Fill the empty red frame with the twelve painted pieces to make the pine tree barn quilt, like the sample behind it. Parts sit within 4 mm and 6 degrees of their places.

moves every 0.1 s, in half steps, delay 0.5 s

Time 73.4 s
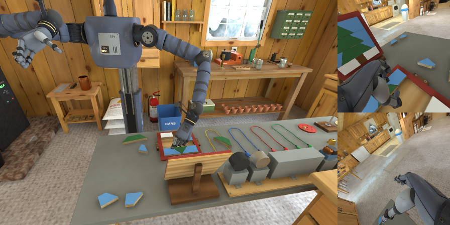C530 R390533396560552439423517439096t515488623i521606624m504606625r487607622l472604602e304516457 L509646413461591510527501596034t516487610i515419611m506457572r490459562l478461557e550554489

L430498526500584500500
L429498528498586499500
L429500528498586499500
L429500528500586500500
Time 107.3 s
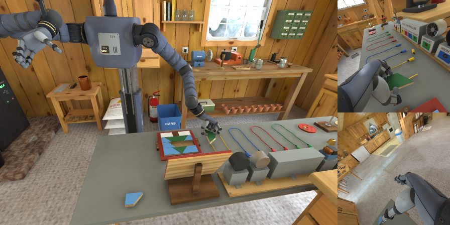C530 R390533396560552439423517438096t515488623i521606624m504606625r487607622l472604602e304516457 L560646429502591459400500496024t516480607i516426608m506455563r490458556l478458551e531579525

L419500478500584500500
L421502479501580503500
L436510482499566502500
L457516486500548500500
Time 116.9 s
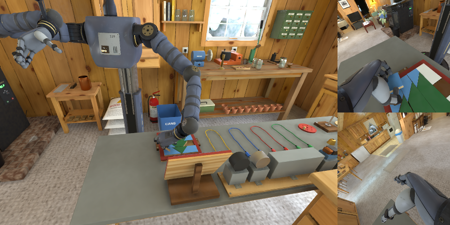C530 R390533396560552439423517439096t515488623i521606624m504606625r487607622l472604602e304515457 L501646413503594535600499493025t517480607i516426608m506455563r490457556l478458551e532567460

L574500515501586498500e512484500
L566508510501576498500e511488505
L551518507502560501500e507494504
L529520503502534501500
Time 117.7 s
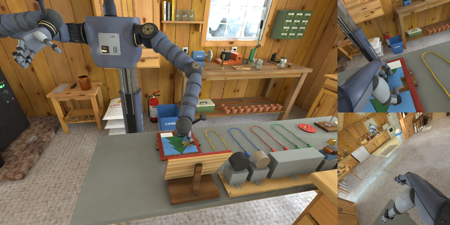C530 R390533396560552439423517438096t515488623i521606624m504606625r487607622l472604602e304516457 L531647424535593509526500403025t517480607i516426608m506455563r490457556l478458551e534562457

hold
hold
L498502499501498498500
L498506499502498497500
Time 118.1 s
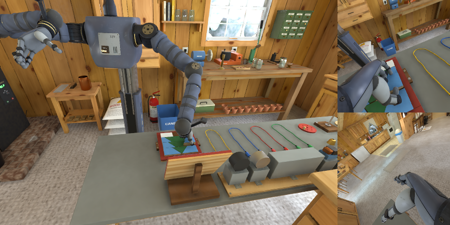C530 R390533396560552439423517439096t515488623i521606624m504606625r487607622l472604602e304516457 L534650424535593506515500401025t517480607i516426608m506455563r490457556l478458551e534562457

L498510499
L498512499
L499514502
L501512503
L502510501
L500506500
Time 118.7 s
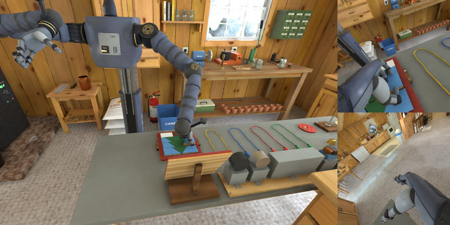C530 R390533396560552439423517439096t515488623i521606624m504606625r487607622l472604602e304516457 L534651424536593507516501401025t517480607i516426608m506455563r490457556l478458551e533563457

L500504500500498500500
hold
L502500501
hold
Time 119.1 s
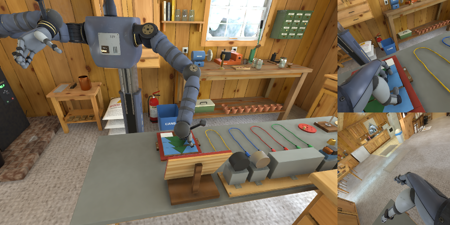C530 R390533396560552439423517439096t515488623i521606624m504606625r487607622l472604602e304516457 L534653424537593507517501401025t517480607i516426608m506455563r490457556l478458551e531565456

hold
hold
Lt500496499i501505499
L500500500t500501500i500501500
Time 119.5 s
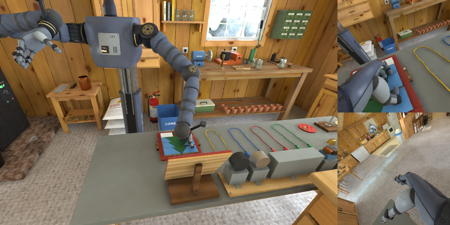C530 R390533396560552439423517439096t515488623i521606624m504606625r487607622l472604602e304516457 L534654424537593507517501402025t517480607i516426608m506455563r490457556l478458551e530565456

Lt500502500i500498500
L500498500t499503500i499497500
L500492500t499504501i499495500m500500502r500501501l500501501
L500482500m500501506r500501502l501502503
L502458508t500501500m500500506r500502506l501502505
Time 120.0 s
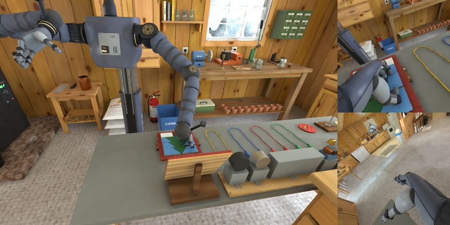C530 R390533396560552439423517439096t515488623i521606624m504606625r487607622l472604602e304516457 L534654424537593507517501402025t517480607i516426608m506455563r490457556l478458551e530565456

L506434520m500500506r500501504
L514414545m500500505r501503504
L520406568m500501504r500502504l500500502
L525410586r500501503
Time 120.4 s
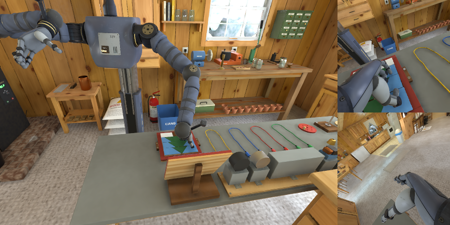C530 R390533396560552439423517439096t515488623i521606624m504606625r487607622l472604602e304516457 L534654424537593507517501402029t516483607i516423608m506455563r490457556l478459551e531565456

L528424592m500500502r500500502l500500502
L525450586m500500501r500499502
L520474571l501500502
L513492547
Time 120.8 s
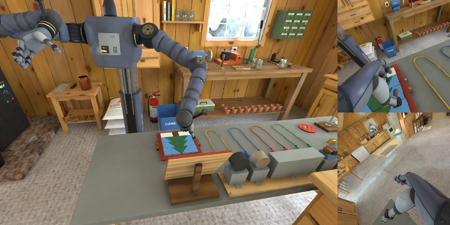C530 R390533395560552439423517438096t515488623i521606624m504606625r487607622l472604602e304516457 L536639431537593507517500401031t516484607i516421608m506456572r490460562l479461556e539557462

L506498523
L503500507
hold
hold
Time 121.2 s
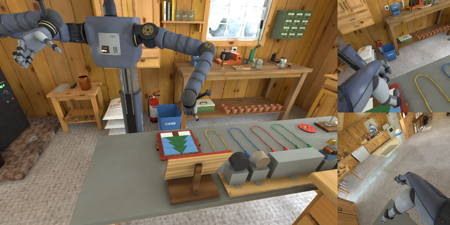C530 R390533396560552439423517438096t515488623i521606624m504606625r487607622l472604602e304516457 L541625447537593506517500401031t516484607i516421608m506457574r490461565l478461558e551540477

hold
hold
hold
hold
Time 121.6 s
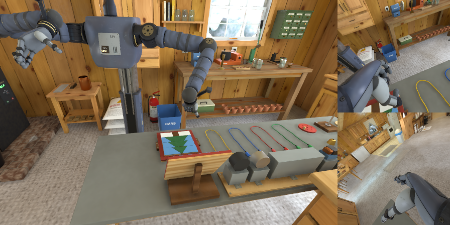C530 R390533396560552439423517439096t515488623i521606624m504606625r487607622l472604602e304516457 L543624453537593507517501402031t516484607i516421608m506457574r490460566l479461559e553536481

hold
hold
hold
hold
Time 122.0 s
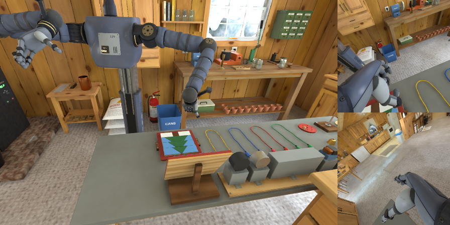C530 R390533396560552439423517439096t515488623i521606624m504606625r487607622l472604602e304516457 L543624453537593507517501402031t516484607i516421608m506457574r490460566l479461559e553536481

hold
hold
hold
hold
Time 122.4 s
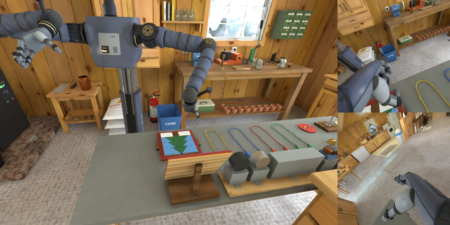C530 R390533396560552439423517439096t515488623i521606624m504606625r487607622l472604602e304516457 L543624453537593507517501402031t516484607i516421608m506457574r490460566l479461559e553536481

done
